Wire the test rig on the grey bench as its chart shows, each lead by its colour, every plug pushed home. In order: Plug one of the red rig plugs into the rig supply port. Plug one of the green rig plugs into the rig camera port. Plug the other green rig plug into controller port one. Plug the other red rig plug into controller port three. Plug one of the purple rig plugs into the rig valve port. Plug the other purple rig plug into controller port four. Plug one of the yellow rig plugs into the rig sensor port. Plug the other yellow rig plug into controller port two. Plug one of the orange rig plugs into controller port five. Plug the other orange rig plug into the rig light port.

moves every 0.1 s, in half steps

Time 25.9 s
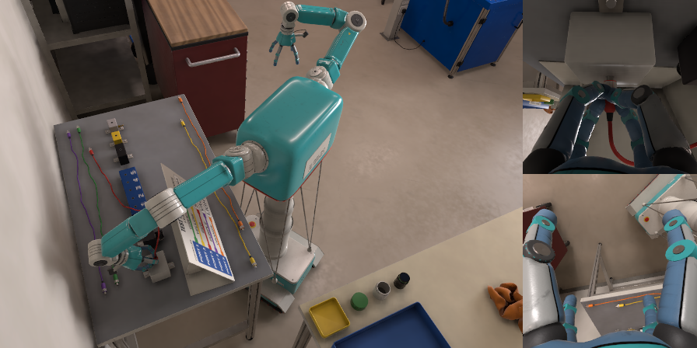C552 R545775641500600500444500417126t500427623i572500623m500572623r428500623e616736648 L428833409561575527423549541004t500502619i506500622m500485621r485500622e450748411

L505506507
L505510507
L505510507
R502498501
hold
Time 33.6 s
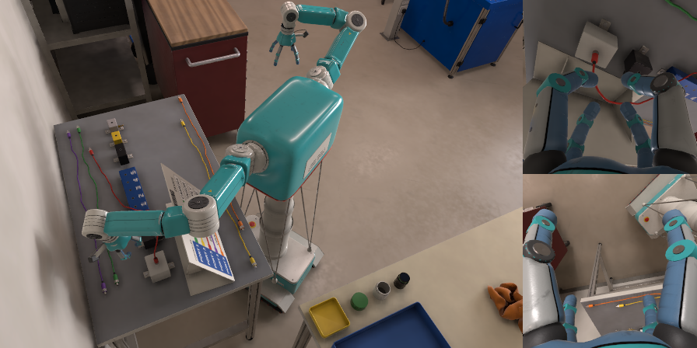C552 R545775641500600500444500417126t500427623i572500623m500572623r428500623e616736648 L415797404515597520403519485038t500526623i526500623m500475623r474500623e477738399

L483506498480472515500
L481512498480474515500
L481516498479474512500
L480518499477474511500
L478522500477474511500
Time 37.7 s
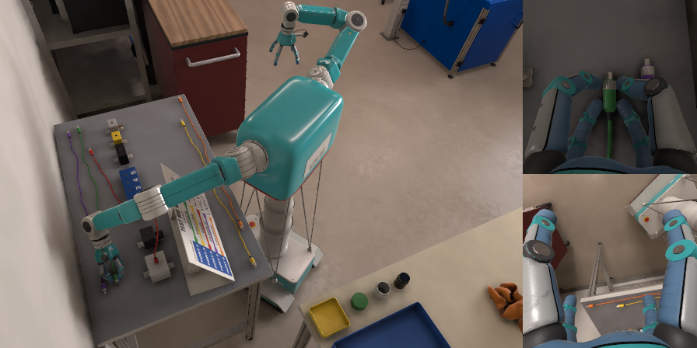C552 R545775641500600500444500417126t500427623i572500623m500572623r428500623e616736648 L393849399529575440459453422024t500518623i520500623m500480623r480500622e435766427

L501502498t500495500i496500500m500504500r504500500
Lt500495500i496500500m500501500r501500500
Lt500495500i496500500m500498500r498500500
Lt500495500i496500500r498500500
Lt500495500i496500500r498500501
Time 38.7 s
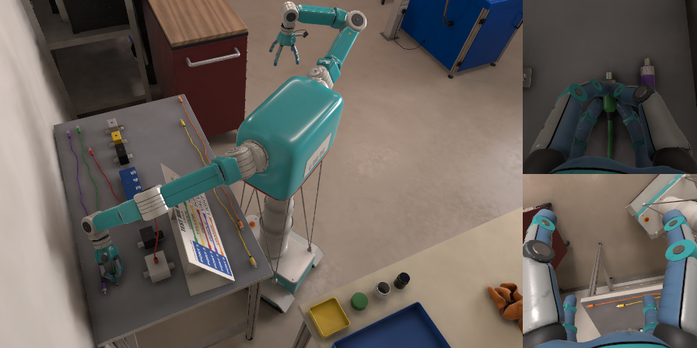C552 R545775641500600500444500417126t500427623i572500623m500572623r428500623e616736648 L393849399529575440459453422014t500508623i509500623m500481622r481500622e435766427

Li495500500
Li498500499m500500501r500500501
L503492499t500488493i481500487m500517492r517500492
L501484498t500491495i487500491m500512495r512500495
L501474498t500492496i487500492m500511495r512500495
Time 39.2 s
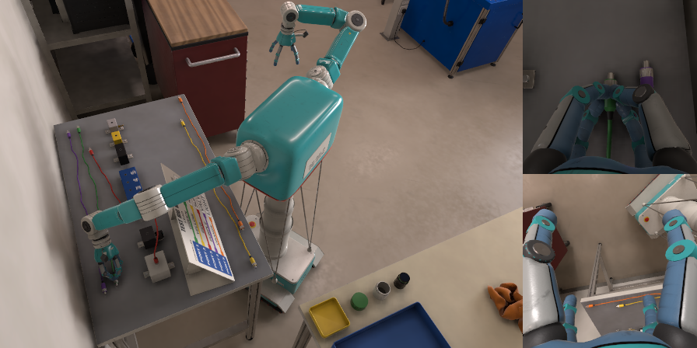C552 R545775641500600500444500417126t500427623i572500623m500572623r428500623e616736648 L393847399529574440459453422009t500506622i506500622m500484622r483500622e435765426

L500468500t500492496i487500492m500511494r512500494
L500470500t500491495i486500491m500513493r514500493
L500476500t500490494i484500490m500514493r515500492
L501486498t500489493i483500489m500515492r516500491
Li482500488m500516492r517500491
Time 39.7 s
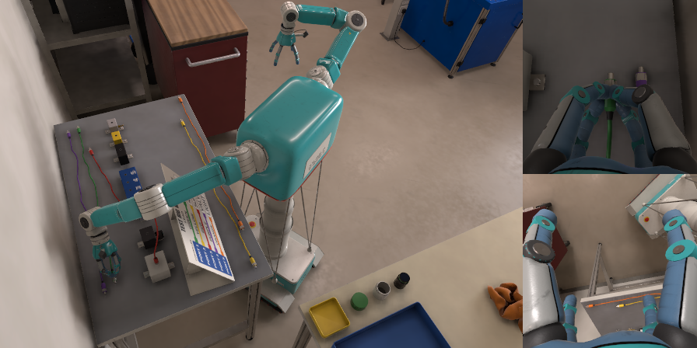C552 R545775641500600500444500417126t500427623i572500623m500572623r428500623e616736648 L393842399529575440459453422008t500506622i505500622m500484622r484500622e436761425

Lt500488492i481500486m500517490r518500490
Lt500487492i480500486m500518490r519500490
L502496501i479500485m500519489r520500489
L503490504505506503500t500486491i478500484m500520488r521500488
L505482507511514505500t500485490i477500483m500521487r522500487
L509474509516522508500t500485489i476500481m500522486r523500485
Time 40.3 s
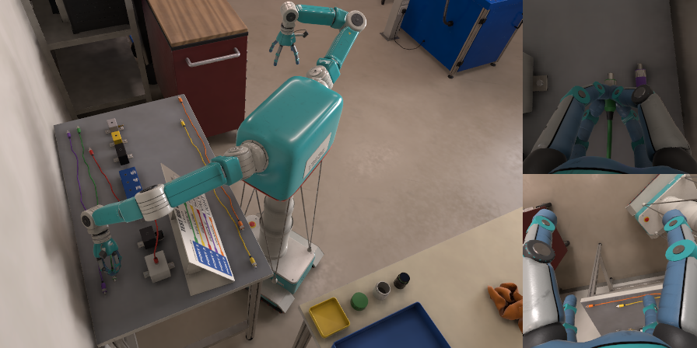C552 R545775641500600500444500417126t500427623i572500623m500572623r428500623e616736648 L393840400523578442454456423007t500505621i505500622m500485621r484500622e438758422

L512468512519526507500t500484489i475500481m500523486r524500485
L514464513522528506500t500483488i474500479m500524485r525500484
L511464514524528505500i473500478m500525484r526500483
L512466512524528505500t500482487i472500477m500525483r527500482
L512466512523528502500t500482486i472500476m500526482r528500481
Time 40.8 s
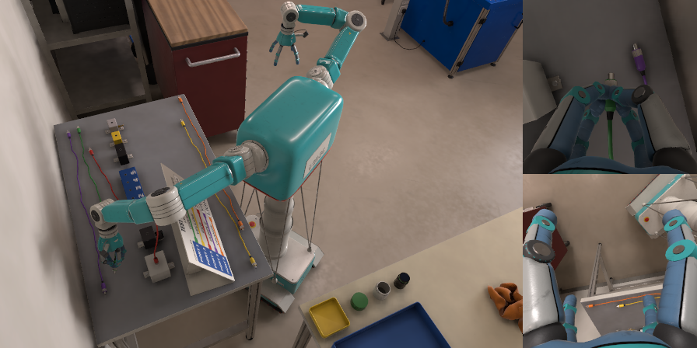C552 R545775641500600500444500417126t500427623i572500623m500572623r428500623e616736648 L396832404505590456437468429006t500505621i505500622m500486621r484500621e450746411

L512466512523530502500
L509466513524530501500
L509466513523528498500
L508468515523528498500
L510470516524528496500
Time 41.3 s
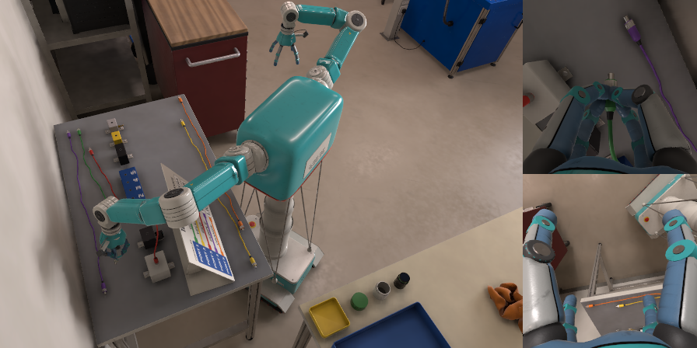C552 R545775641500600500444500417126t500427623i572500623m500572623r428500623e616736648 L398824409496597476419483444005t500504621i505500622m500486621r484500621e461739406

L510470516522528495500
L510472516523530493500
L509472518523530493500
L511474519522528491500
L511474519520528490500e510504494
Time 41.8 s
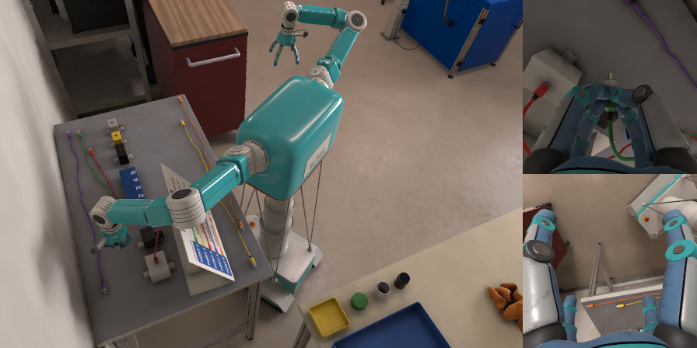C552 R545775641500600500444500417126t500427623i572500623m500572623r428500623e616736648 L401817414499600498406498465005t500504621i505500622m500486621r484500621e466736404

L510476520521528488500
L511476523521530488500
L512478521520530487500
L511480523518528486500
L512482526519528485500m499526482r528501481
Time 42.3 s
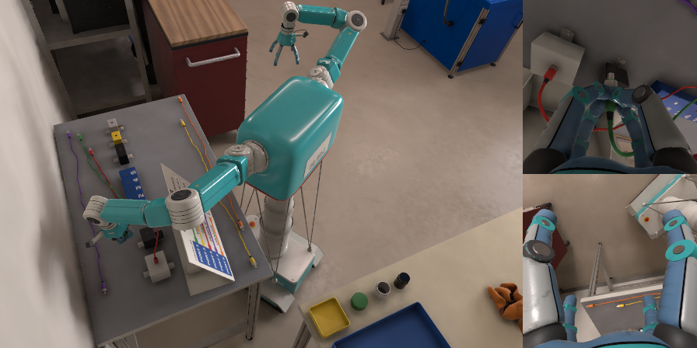C552 R545775641500600500444500417126t500427623i572500623m500572623r428500623e616736648 L404812421513598515401514492005t500504621i505500622m500486621r484500621e466737404

L514482527519528485500m499526482r528501481
L515484529517528484500m499526482r528501481
L514488531516530481500m499526482r528501481
L515490529514530480500m499526482r528501481
L515492529512528479500m499526482r528501481
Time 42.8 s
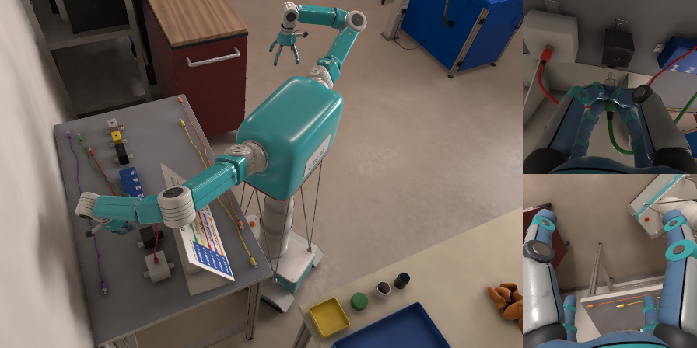C552 R545775641500600500444500417126t500427623i572500623m500572623r428500623e616736648 L408809429534591523407529522005t500504621i505500622m500486621r484500621e459739407

L515496529512528479500m499526482r528501481
L515502529512528479500m499526482r528501481
L513508528510528478500m499526482r528501481
L512516526509530478500m499526482r528501481
L511528523509530478500m499526482r528501481
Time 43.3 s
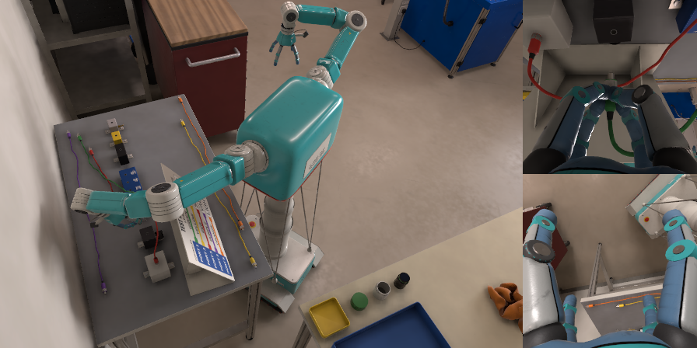C552 R545775641500600500444500417126t500427623i572500623m500572623r428500623e616736648 L412811437557580519424543549005t500504621i505500622m500485621r484500621e449744413

L509538518506528478500m499526482r528501481
L505542512504522482500m499526482r528501481
L504538506503516488500m499526482r528501481
L501522503501508494500m499526482r528501481
Lm499526483r528501481
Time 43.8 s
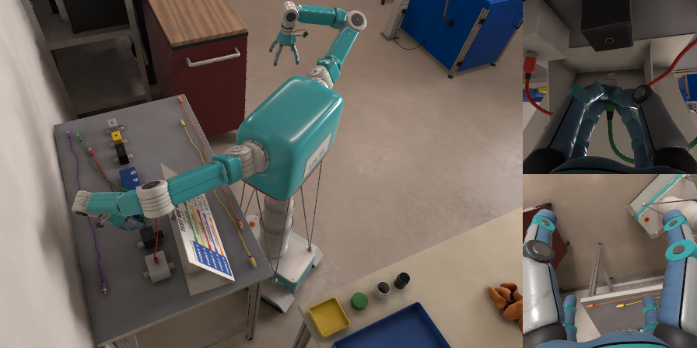C552 R545775641500600500444500417126t500427623i572500623m500572623r428500623e616736648 L413820439569572512438550560005t500504621i505500622m500485621r484500621e441751420

L503498499m499526483r528501481
L503498499m499526482r528501481
Lm499526482r528501481
Lm499526482r528501481
L501510498498500504500m499526482r528501481
L499526497495500506500m499526482r528501481
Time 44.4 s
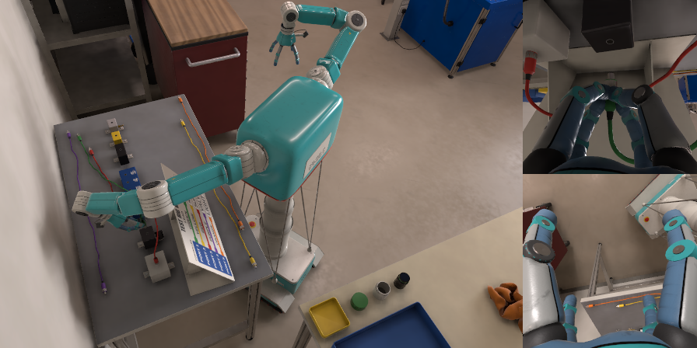C552 R545775641500600500444500417126t500427623i572500623m500572623r428500623e616736648 L413821439568573511437549560005t500504621i505500622m500485621r484500621e441751420

L499534497493500505500m499526482r528501481
L501532498m499526482r528501481
L503524499499500502500m499526483r528501481
L501514498499500502500m499526483r528501481
L500504500m499526482r528501481
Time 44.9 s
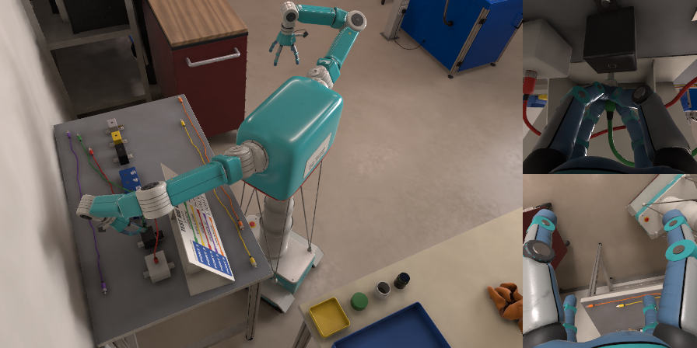C552 R545775641500600500444500417126t500427623i572500623m500572623r428500623e616736648 L413828438566575509436550558005t500504621i505500622m500485621r484500621e440753421

Lm499526482r528501481
Lm499526482r528501481
Lm499526482r528501481
Lm499526482r528501481
L503502499m499526482r528501480
L504506500502500501500m499526482r528501480
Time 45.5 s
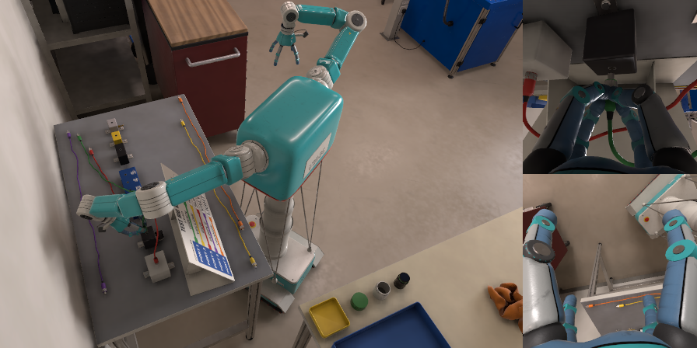C552 R545775641500600500444500417126t500427623i572500623m500572623r428500623e616736648 L413829438566575509436550558005t500504621i505500622m500485621r484500621e439754421

L505508503m498526482r528501481
L504506502502500501500m498526482r528501481
L503506499m498526482r528502481
L501506498m498526482r528502481
L501504498m498526482r528502481
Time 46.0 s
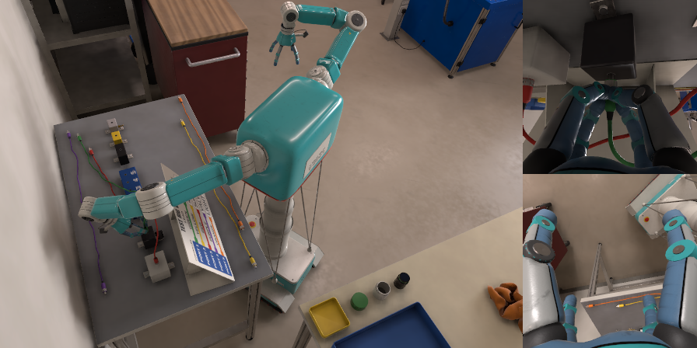C552 R545775641500600500444500417126t500427623i572500623m500572623r428500623e616736648 L413831439565575509436549559005t500504620i505500622m500485621r484500621e439754421

L502504501t500481485i469500472m498528479r531501477
L502504501t500478482i466500467m499532475r534501473
Lt500476479i464500462m499534471r536501469
Li464500461m499535470r537501468
Lm499535470r536501468
Lm499535470r536501468
L503504499m499535470r536501468
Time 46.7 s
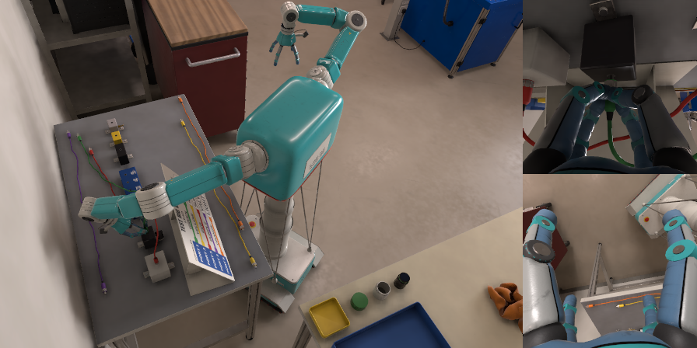C552 R545775641500600500444500417126t500427623i572500623m500572623r428500623e616736648 L413832439565575509436549559005t500503620i505500622m500486621r485500621e439755421

L503508499m499535470r536501469
L503512499m499535470r536501469
L503516499m499535470r536501469
L503518499m499535470r536501469e494504508
L504520500m499535470r536501469
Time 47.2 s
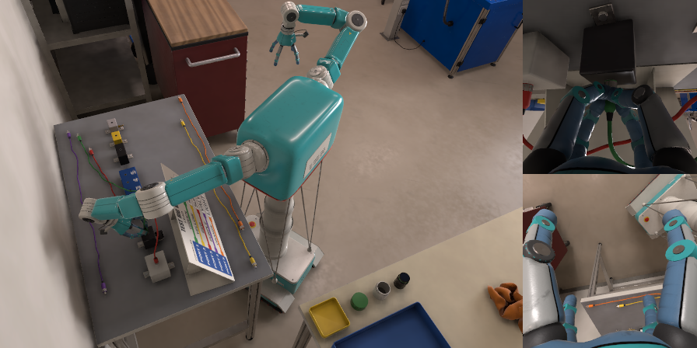C552 R545775641500600500444500417126t500427623i572500623m500572623r428500623e616736648 L413834439565575510436549559004t500503620i505500622m500485621r485500621e438756422

L504514500m499535470r536501469
Lm500535469
L503510499
L503506499
L503504499
hold
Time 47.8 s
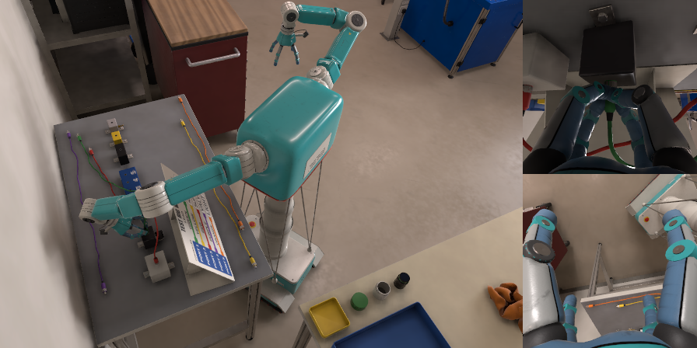C552 R545775641500600500444500417126t500427623i572500623m500572623r428500623e616736648 L413834439565575510436549559004t500503620i505500622m500485621r485500621e438755423

hold
L504502500t500484488i473500477m500526482r526500482
L504498500t500496498i492500496m500507497r507500497
Lt500501500i501500500m500499500r499500500
Lt500502500i502500500m500498500r498500500
Lt500503499i502500499m500498500r497500500
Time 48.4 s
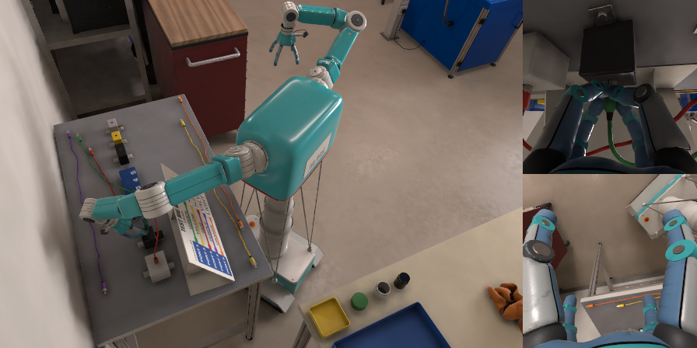C552 R545775641500600500444500417126t500427623i572500623m500572623r428500623e616736648 L413834439565575509435549559010t500506621i508500623m500483622r482500622e439755422

L500496500t500506500i506500499m500496500r495500500
L490482497502500501500t500516502i516500500m500486501r486500501
L477464498t500516502m500484501r485500501
L470440494i512500501m500491501r492500501
L471422495502500501500t500506501m500499501r500500501
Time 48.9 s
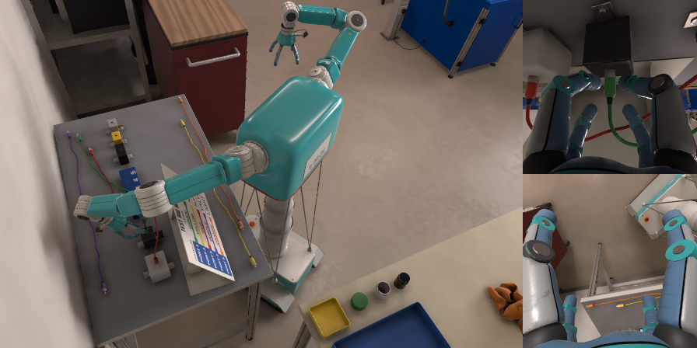C552 R545775641500600500444500417126t500427623i572500623m500572623r428500623e616736648 L409827438565575510435548559041t500523622i523500623m500469623r469500623e438754423

L486410497500500509500m500505500r505500500
L503406499498500519500m500505500r505500500
L520406501496500527500
L528410502497500530500
L527430504498500523500
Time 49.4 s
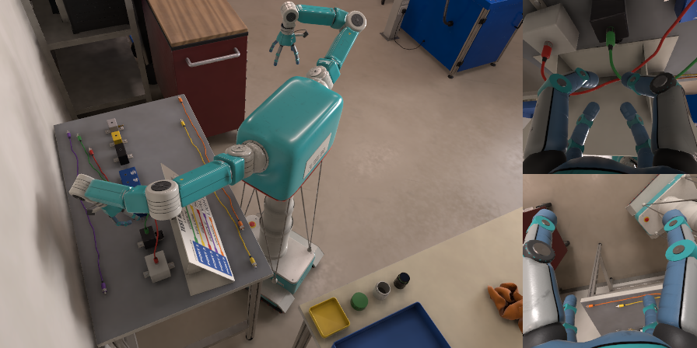C552 R545775641500600500444500417126t500427623i572500623m500572623r428500623e616736648 L410803438550586509428537559039t500526623i525500623m500474623r474500623e450742413

L522452504499500515500
L513474502500502509500
hold
L502498501500500500500
L500498500
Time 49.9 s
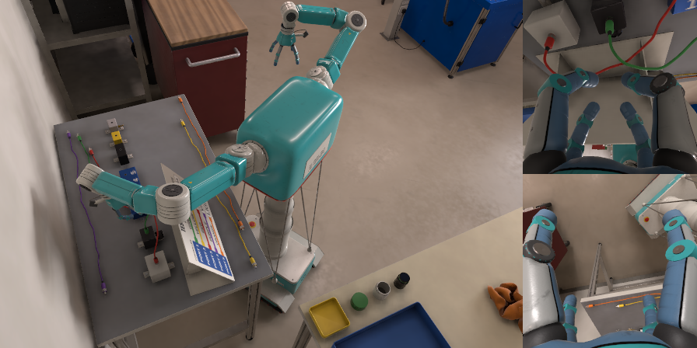C552 R545775641500600500444500417126t500427623i572500623m500572623r428500623e616736648 L413797439543590508425531559038t500526623i525500623m500474623r474500623e456739409

B500500499
B500500491
B500500475
R503498499 L502498501 B500500456
L501498503 B500499442
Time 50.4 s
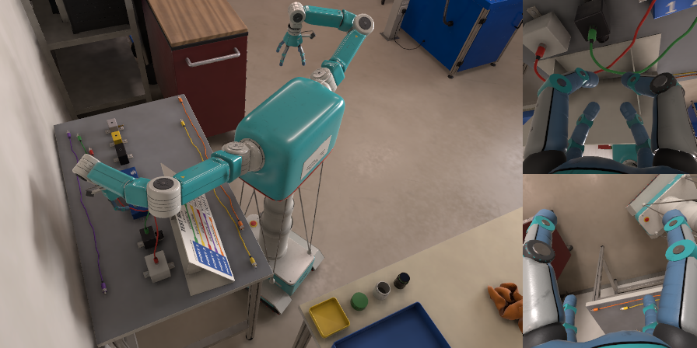C552 R555775640500600500438500422126t500427623i572500623m500572623r428500623e624736643 L407797450544590504430531565038t500526623i525500623m500474623r474500623e449739415

R502498501 L498498504 B500498435
B500497433
B500495438
B500493449
B500492465
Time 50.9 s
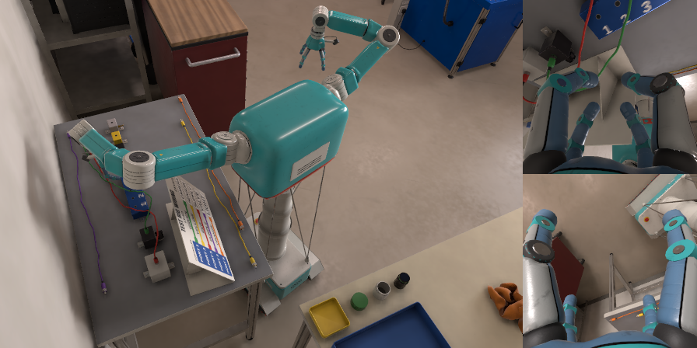C552 R578775636500600500423500437126t500427623i572500623m500572623r428500623e647736623 L393797481544590495446531578038t500526623i525500623m500474623r474500623e427739438

B500491484
L501498496 B506490495
R498498498 L501498494 B518490497
B533491505
L495500508 B545493512
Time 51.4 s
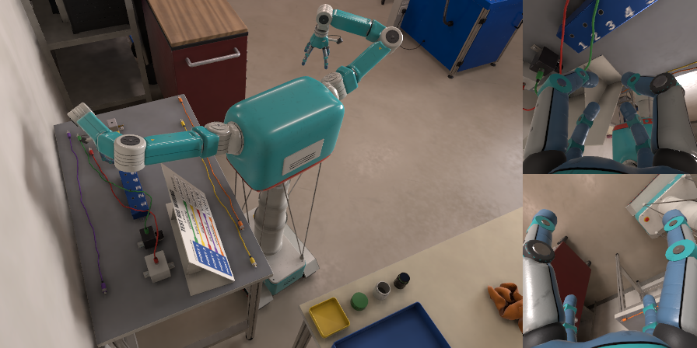C552 R580775642499600501419500442126t500427623i572500623m500572623r428500623e649736622 L385797500543590492451531581038t500526623i525500623m500474623r474500623e416739455

B551494511
B552495510
B548495510
B539495511
B525495514
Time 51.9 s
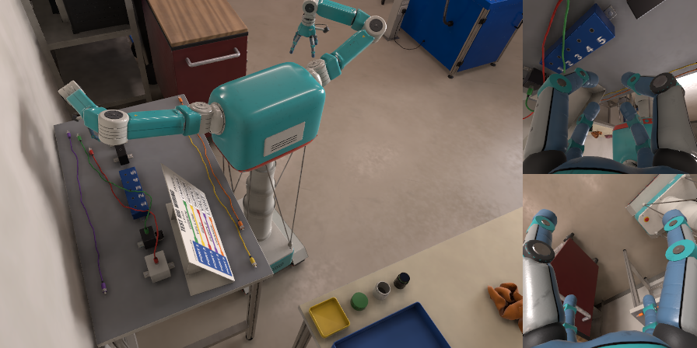C552 R568775662500600500417500445126t500427623i572500623m500572623r428500623e638736640 L369797526543590490454531583038t500526623i525500623m500474623r474500623e399739480

hold
hold
hold
hold
hold
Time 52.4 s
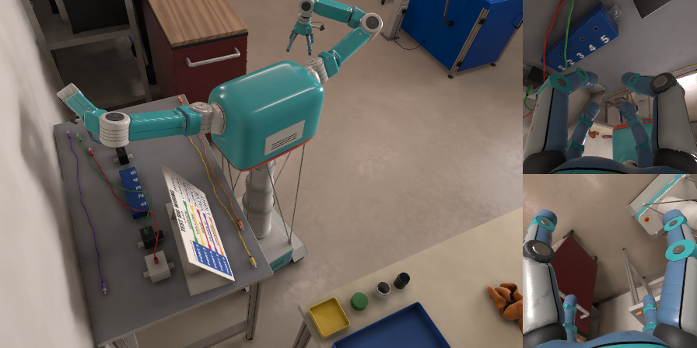C552 R565775665500600500419500442126t500427623i572500623m500572623r428500623e634736646 L370797522544590492451531581038t500526623i525500623m500474623r474500623e399739479

hold
hold
hold
hold
hold
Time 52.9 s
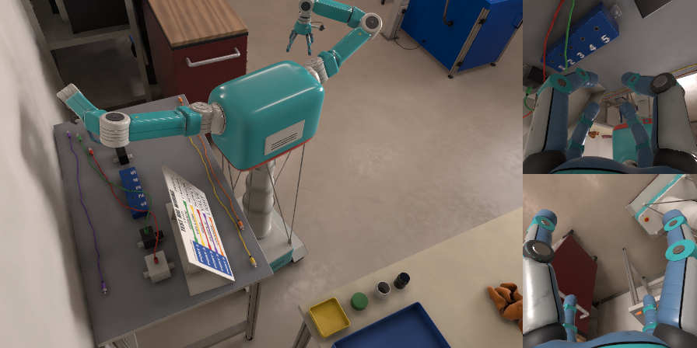C552 R565775664500600500419500442126t500427623i572500623m500572623r428500623e634736646 L370797522544590492451531581038t500526623i525500623m500474623r474500623e400739479

L481496506501504506500 B500500500
L461496514503510514500
L437496526506516521500
L425494533508520525500
L418494535508520527500
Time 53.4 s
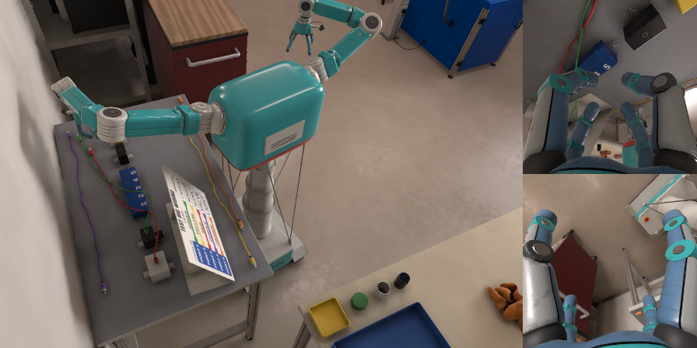C552 R565775664500600500419500442126t500427623i572500623m500572623r428500623e634736646 L355796528527596492457520588038t500526623i525500623m500474623r474500623e396740485

L418494535509520529500
L420496535511522529500
L422496537512522527500
L426498541512520527500
L431500548514520525500
